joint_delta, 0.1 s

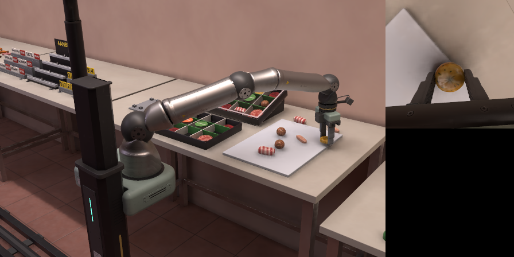R joints 38 66 19 38 -18 74 6, 665 -389 36, 6 -4 -100, -53 -85 0, 47. Torso joints 487. Base. Camera -831 -1109 762, 66 64 -39, 69 -72 -3

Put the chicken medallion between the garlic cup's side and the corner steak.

R500447501566505489518499
